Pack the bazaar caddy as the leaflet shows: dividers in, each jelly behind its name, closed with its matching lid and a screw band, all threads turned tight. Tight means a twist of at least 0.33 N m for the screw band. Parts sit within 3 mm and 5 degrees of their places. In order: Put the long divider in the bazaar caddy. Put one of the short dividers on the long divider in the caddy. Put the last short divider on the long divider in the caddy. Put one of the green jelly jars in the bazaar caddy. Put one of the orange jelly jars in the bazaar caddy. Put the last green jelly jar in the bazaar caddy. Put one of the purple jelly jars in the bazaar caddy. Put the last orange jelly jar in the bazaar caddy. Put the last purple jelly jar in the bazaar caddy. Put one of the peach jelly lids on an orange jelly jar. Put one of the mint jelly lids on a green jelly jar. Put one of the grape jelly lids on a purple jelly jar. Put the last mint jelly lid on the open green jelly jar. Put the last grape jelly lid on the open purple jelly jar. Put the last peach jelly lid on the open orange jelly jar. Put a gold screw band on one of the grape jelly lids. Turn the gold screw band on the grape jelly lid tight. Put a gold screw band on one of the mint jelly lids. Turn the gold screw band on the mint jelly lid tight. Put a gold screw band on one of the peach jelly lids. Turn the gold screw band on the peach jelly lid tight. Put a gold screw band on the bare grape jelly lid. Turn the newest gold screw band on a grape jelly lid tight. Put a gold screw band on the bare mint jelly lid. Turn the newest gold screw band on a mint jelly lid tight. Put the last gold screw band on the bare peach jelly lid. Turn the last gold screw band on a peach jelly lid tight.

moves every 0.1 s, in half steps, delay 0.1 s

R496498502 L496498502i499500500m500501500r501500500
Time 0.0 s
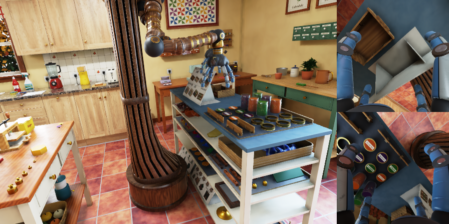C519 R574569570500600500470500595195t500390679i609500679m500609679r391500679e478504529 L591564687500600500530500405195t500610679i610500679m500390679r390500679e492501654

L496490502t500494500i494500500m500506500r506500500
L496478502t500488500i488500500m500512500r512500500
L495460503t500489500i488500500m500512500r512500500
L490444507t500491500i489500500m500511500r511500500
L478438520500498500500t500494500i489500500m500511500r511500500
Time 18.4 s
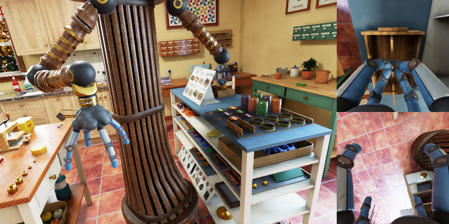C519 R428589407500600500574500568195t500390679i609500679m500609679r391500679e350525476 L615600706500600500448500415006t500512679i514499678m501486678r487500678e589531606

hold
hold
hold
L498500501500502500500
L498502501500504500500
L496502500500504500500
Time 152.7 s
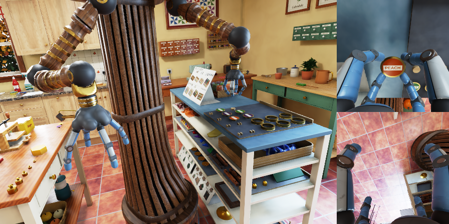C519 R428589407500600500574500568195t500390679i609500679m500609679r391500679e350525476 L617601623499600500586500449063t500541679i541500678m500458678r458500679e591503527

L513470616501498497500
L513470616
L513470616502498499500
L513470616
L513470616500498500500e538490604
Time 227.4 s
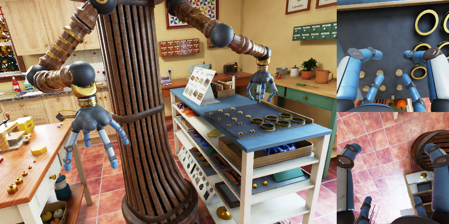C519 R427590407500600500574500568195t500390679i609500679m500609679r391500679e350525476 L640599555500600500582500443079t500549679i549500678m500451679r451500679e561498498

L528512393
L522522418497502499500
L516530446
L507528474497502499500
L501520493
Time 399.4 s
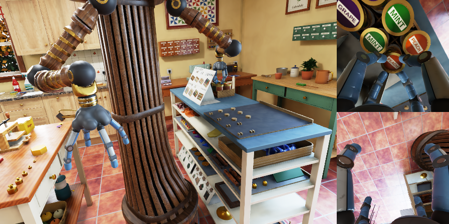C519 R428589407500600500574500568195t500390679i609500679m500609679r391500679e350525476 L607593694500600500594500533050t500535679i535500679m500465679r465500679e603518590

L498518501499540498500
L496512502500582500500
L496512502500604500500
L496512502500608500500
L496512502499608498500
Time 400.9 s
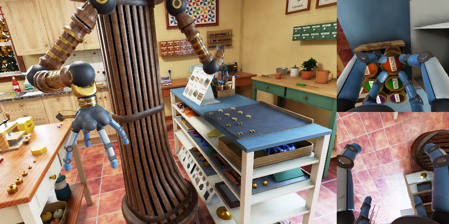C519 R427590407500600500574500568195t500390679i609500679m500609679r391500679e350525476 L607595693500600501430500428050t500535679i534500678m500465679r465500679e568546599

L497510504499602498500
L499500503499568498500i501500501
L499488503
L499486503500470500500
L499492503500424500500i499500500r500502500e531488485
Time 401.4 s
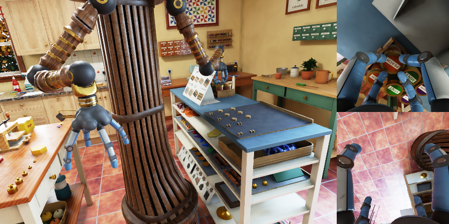C519 R428589407500600500574500568195t500390679i609500679m500609679r391500679e350525476 L607594694500600500403500476050t500535679i536500679m500465679r465498680e562549603

L500498500500402500500r500502499e539484479
L499498498500396500500
L498498501500394500500
L497500504498394501500
L496500502498394501500
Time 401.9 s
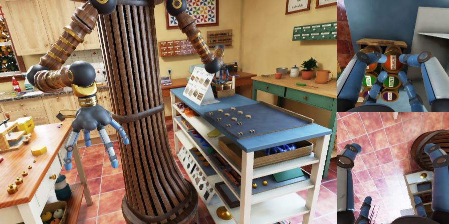C519 R428589407500600500574500568195t500390679i609500679m500609679r391500679e350525476 L607594693501600500464500407050t500535679i535500679m500465679r466500679e571545598

L498498501501394502500
L498498501501396502500e552464479
L498500501500396500500
L498500501500394500500
L498498501501394502500
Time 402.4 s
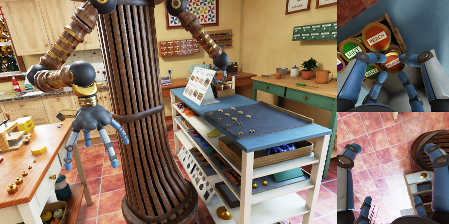C519 R428589407500600500574500568195t500390679i609500679m500609679r391500679e350525476 L607594693501600500561499421050t500535679i535500679m500465679r465500679e585536593

L498498501501394502500
L498498501500394500500
L498498501500396500500
L498498501499398503500
L498508501499428503500
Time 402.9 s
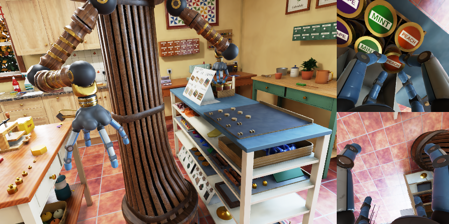C519 R428589407500600500574500568195t500390679i609500679m500609679r391500679e350525476 L607594693501600500599499510050t500535679i535500679m500465679r466500679e598524590

L498520501501472502500
L498518501503524501500e489514496
L498512501500570500500i501500500
L498512501500592500500
L498512501499598498500r499500501
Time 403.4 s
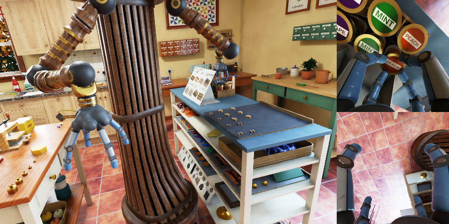C519 R427590407500600500574500568195t500390679i609500679m500609679r391500679e350525476 L607596694500600501600500500050t500535679i534500678m500466678r466501678e599522590

L499512503497598499500i501501501
L499510503497598499500m500500501
L498510501499598498500m500499501r498499502
L498512501499598498500
L498512501499598498500m500499501r498498502
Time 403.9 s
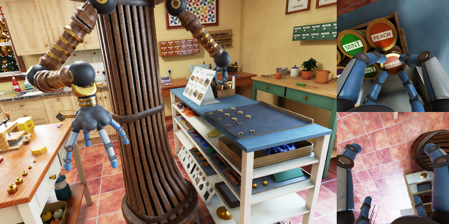C519 R427589407500600500574500568195t500390679i609500679m500609679r391500679e350525476 L607596693500600501561501421049t500535679i534499678m500466679r466501678e586535592

L498512501497598499500
L499512503498600501500e455530518
L497512504499598498500i501502501m500499501r497498501e457526517
L498506501497568499500
L498496501498530501500m500498501
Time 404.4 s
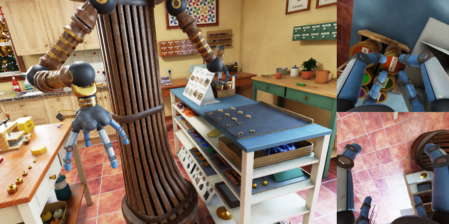C519 R427589407500600500574500568195t500390679i609500679m500609679r391500679e350525476 L607596693500600501476501403049t500535679i535500679m500466679r466500679e574543597

L498494501r497498501
Lm500499500r500501500
Li500499499m500500499
Lr501501499
hold
L496498502t500506500i506500500m500494500r495500500
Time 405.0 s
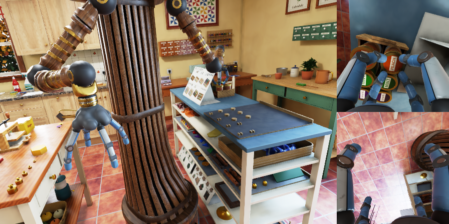C519 R428589407500600500574500568195t500390679i609500679m500609679r391500679e351525476 L607595693500600500470500405050t500535679i535500679m500465679r464500679e573544598

Lt500510500i510500500m500490500r490500500
hold
Lm500495500r495500500
hold
hold
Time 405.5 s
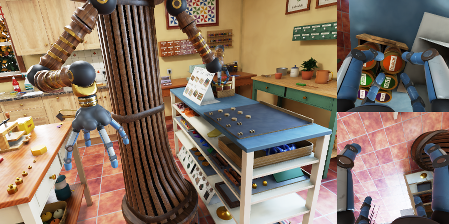C519 R428589407500600500574500568195t500390679i609500679m500609679r391500679e350525476 L607595693500600500470500405070t500545679i545500679m500456679r456500679e573544598

hold
L498502501
L498506501
L498510501
L498508501
L498504501
hold
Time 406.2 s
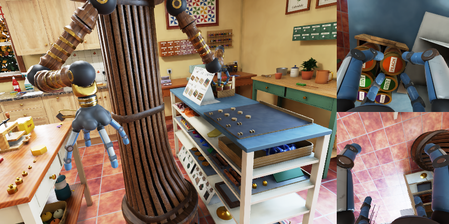C519 R428589407500600500574500568195t500390679i609500679m500609679r391500679e350525476 L607597693499600500470500405070t500545679i545500679m500455679r456500679e572544597

hold
Lt500498500m500501500r501500500
Lt500494500i496500500m500505500r505500500
hold
Lt500495500i496500500m500505500r505500500
Lt500499499i496500500m500501500r504500500
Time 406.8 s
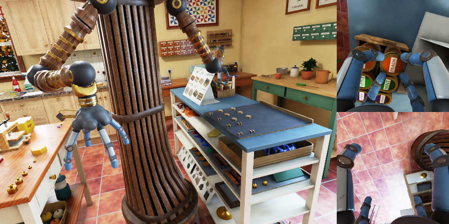C519 R428589407500600500574500568195t500390679i609500679m500609679r391500679e350525476 L607597693500600500470500405062t500540679i542500679m500459679r459500679e572544597

Lt500497499i499500500m500503499r503500499
Lt500493498i493500498m500509497r508500497
hold
Lt500495498r507500497
L498508501499502498500
L498516501499506498500
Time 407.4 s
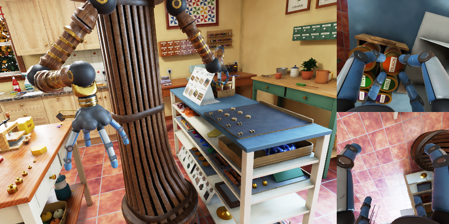C519 R428589407500600500574500568195t500390679i609500679m500609679r391500679e351525476 L607597693500600500470500405052t500534678i539500678m500462678r463500678e572544597

L498526501500522500500
L498534501500540500500
L499536503498548501500t500497500i494500498m500507498r508500498
L502536504498550501500t500497500i493500498m500509498r509500498
L502536504498538501500t500496499i491500497m500510497r510500497
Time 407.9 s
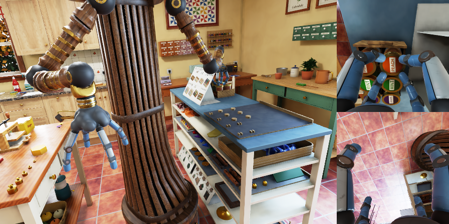C519 R427590406500600501574500568195t500390679i609500679m500609679r391500679e351525476 L607597693501600501446501416053t500534677i539500678m500462678r462500677e569546599

L502536504498522501500t500495499i490501497m501511497r512500497
L499536503498506501500t500494498i490501496m502512496r514499496
L495536503497492499500t500493498i489501496m503513496r515498495
L495528503497490499500t500492498i488501496m503514495r516498495
L496518502497494499500t500492497i486501495m502516494r517499494
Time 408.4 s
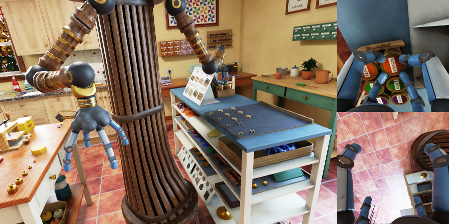C519 R427590406500600501574500568195t500390679i609500679m500609679r391500679e351525476 L607597693499600501435500424053t500534677i538499677m498462678r462501678e568546600

L496516502t500491497i484500495m501517494r517499494
Lt500490496i483500493m500518493r518500493
hold
Lt500491497i484500494m500517494r517500494
Li485500494m500516494r516500494
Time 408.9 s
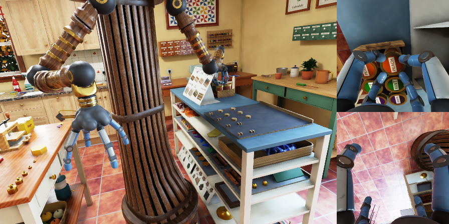C519 R427590407500600500574500568195t500390679i609500679m500609679r391500679e351525476 L607597693500600500437500422052t500534677i539500678m500462678r462500678e568547600

L498524501t500492497i486500495m500515495r515500495
L498532501500502500500t500493497i487500495m500514495r514500495
L499536503499510498500t500494497r513500495
L502536504497518499500t500494498i488501496
L502536504498518501500t500493498i487501496m501515495r515500495
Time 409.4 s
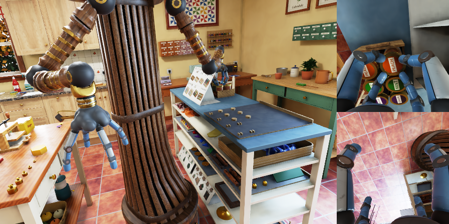C519 R427590406500600501574500568195t500390679i609500679m500609679r391500679e351525476 L607597693500600501434501425052t500534677i538499677m498462678r462501678e567547600

L500536504498514501500t500490497i484501494m502518493r520498493
L497536504497506499500t500489496i483502493m504519492r521498492
L495536503496494497500i484502494
L493528504498490496500t500490496m504518493r521497493
L495520503499494498500
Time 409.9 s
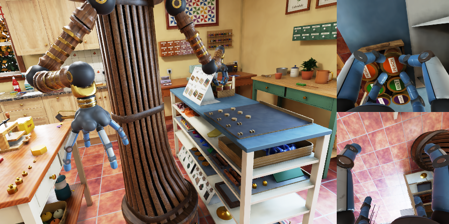C519 R427590406500600500574500568195t500390679i609500679m500609679r391500679e351525476 L607597693500600501432500426052t500534677i538499678m498462678r461502678e567547600

L496516502
Lt500491497i484501494m501517494r518499494
Li485500494m501516494r517499494
Lt500492497i486500495m501515494r516499494
Lt500493497i487501495m501514494r515499494
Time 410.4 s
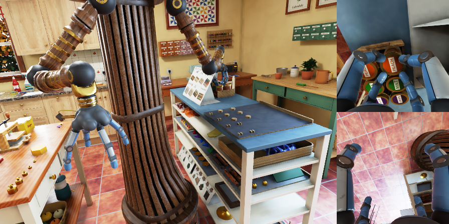C519 R427589407500600500574500568195t500390679i609500679m500609679r391500679e351525476 L607597693500600501434501425052t500534677i538499678m499462678r462501678e567547600

L497514504t500496498i490501496m501511496r512499496
L497512504t500504500i498501499m501502498r502499499
L497508504t500511501i506501500m501493500r493499500
L498504501t500513502i508500501m501491501r491499501
L498496501t500512502i510500501m500491501r490499501
L498484501t500505501r495500501
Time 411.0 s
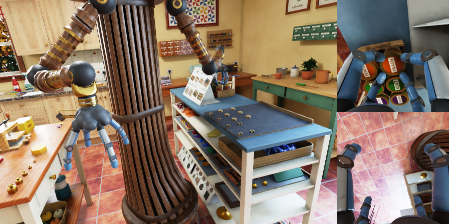C519 R428589407500600500574500568195t500390679i609500679m500609679r391500679e350525476 L607597693500600500434500425066t500543678i542500678m500458678r458500678e566547600

L496476502t500501500i502500500m500498500
L496474502t500499500
L499482503
Lr501500500
hold
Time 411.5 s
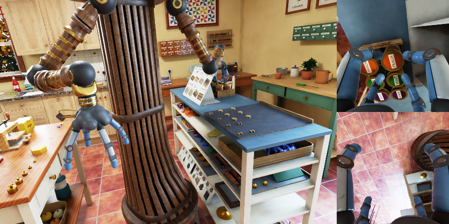C519 R428589407500600500574500568195t500390679i609500679m500609679r391500679e350525476 L606592693500600501433501425075t500547679i548500678m500453679r453500679e568546600

L498500501
Lt500501500i501500500m500499500r498500500
L499492498t500507500i506500500m500493500r493500500
L503482496500504500500t500512500i512500500m500487500r487500500
L516470488500512500500t500516500i516500500m500483500r484500500e516492497
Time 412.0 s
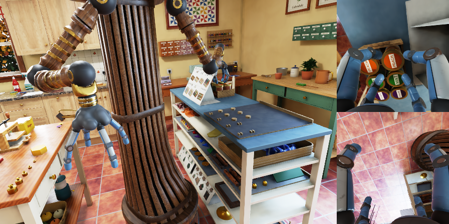C519 R428589407500600500574500568195t500390679i609500679m500609679r391500679e350525476 L607591693500600500433500426082t500551679i551500678m500449679r449500679e568546600

L532462475498522501500t500517500i518500500m500482500r482500500
L552462457498534501500t500513500i514500500m500486500r486500500
L567466445500546500500
L569470446500552500500
L559472458500554500500e524486486
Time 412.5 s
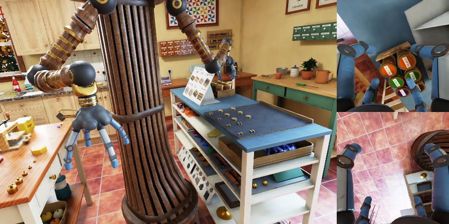C519 R428589407500600500574500568195t500390679i609500679m500609679r391500679e350525476 L620581682500600501413500450123t500571679i571500679m500428679r429500679e571545597

L535474490497554499500e537478493
L508472525497552499500e538474510
L479472562500552500500e533474531
L461472584500554500500e527474547
L450474594500554500500e522474558
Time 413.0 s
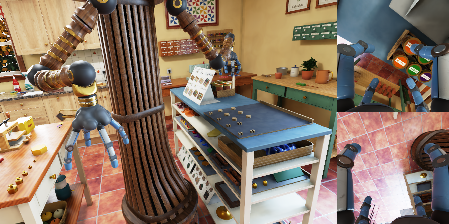C519 R428589407500600500574500568195t500390679i609500679m500609679r391500679e350525476 L624573687500600500400500500124t500572679i572500679m500428679r428500679e580539599

L449472596502552499500e516476564
L454474587502550499500e508478565
L458476578502544499500e503480561
L466482559502532499500e499484547
L476488538503522501500e497492530
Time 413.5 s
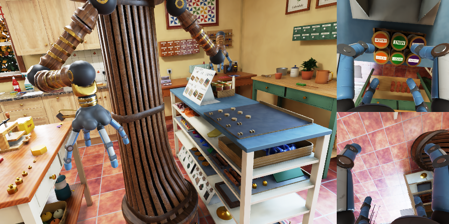C519 R428589407500600500574500568195t500390679i609500679m500609679r391500679e350525476 L612567711500600499411501545124t500572679i572500679m500428679r428500679e584532617

L487494520503512501500
hold
hold
hold
L498498501
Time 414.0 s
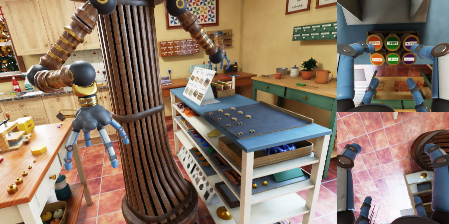C519 R428589407500600500574500568195t500390679i609500679m500609679r391500679e350525476 L610566715500600500415500552124t500572679i572500679m500428679r428500679e583531621

L498500501t500496500i496500500m500504500r504500500
L503504496t500490500i490500500m500510500r509500500
L510512488t500488500i488500500m500512500r512500500
L521524479t500488500i488500500m500512500r512500500
L531540467t500488500i488500500m500512500r512500500
L540556458t500498500i497500500m500503500r503500500
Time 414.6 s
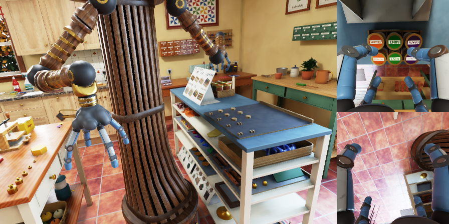C519 R428589407500600500574500568195t500390679i609500679m500609679r391500679e350525476 L613569712500600500415500552101t500559679i560500679m500439679r439500679e583532619

L545562456500502500500t500491497i487500497m500513497r514500496
L542558459t500497500i498500500m500503500r504500500
L532548466t500495499i494500499m500506499r507500499
L521532479t500502501i503500501m500498501r497500501
L510518488t500501501i501500501m500499501r498500501
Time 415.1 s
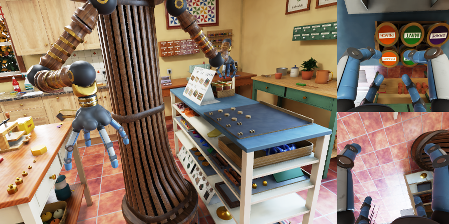C519 R428589407500600500574500568195t500390679i609500679m500609679r391500679e351525476 L625584701499600500415499553081t500550678i550500678m500450678r451500678e581537610

L502508495t500501501i501500501m500499501r498500501
hold
hold
L498506501
L498518501
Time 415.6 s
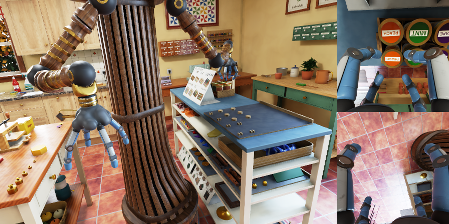C519 R428589407500600500574500568195t500390679i609500679m500609679r391500679e350525476 L626587699500600500415500553082t500551679i551500679m500449679r449500679e580537609

L498532501499502498500
L498540501e495504494
L498540501
L500532500
L498524501
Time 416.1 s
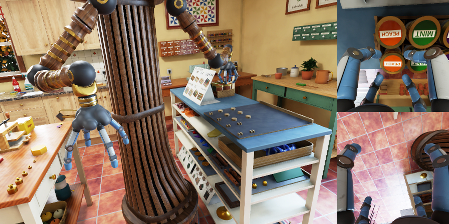C519 R428589407500600500574500568195t500390679i609500679m500609679r391500679e350525476 L626596699500600499416500554082t500551679i551500679m500449679r449500679e579538608

L496514502
L496506502
hold
hold
hold
Lt500494500i495500500m500505500r506500500
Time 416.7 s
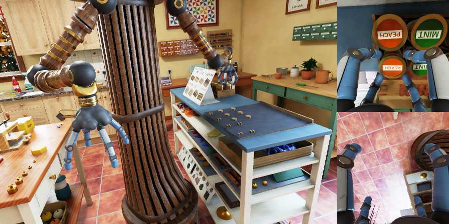C519 R428589407500600500574500568195t500390679i609500679m500609679r391500679e350525476 L627600699500600500415500553082t500551679i551500679m500449679r449500679e578539608

Lt500489500i489500500m500511500r511500500
Lt500497499i496500499m500504499r504500499
Lt500494498i491500497m500509497r509500497
Lt500490496i486500495m500514495r514500495
Lt500488496i484500495m500516495r516500495
Lr515500495
Lm500515495
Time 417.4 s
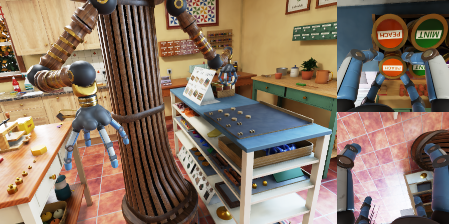C519 R428589407500600500574500568195t500390679i609500679m500609679r391500679e350525476 L627600699500600500415500553066t500543678i544500678m500457678r457500678e578539608

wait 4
L497496499
hold
hold
hold
L496496500
L496496497
L496496497
L496496497
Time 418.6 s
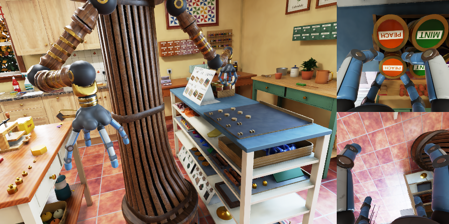C519 R428589407500600500574500568195t500390679i609500679m500609679r391500679e350525476 L626600699500600500415500553066t500543678i544500678m500457678r457500678e577539608

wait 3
Lt500495499i492500498m500508498r507501498
Lt500501500i499500500m500501500r501500500
Li501500500m500499500r499500500
Lt500501500i501500500m500499500r499500500
L496496502t500502500i502500500m500498500r498500500
Lt500503500i503500500m500498500r498500500
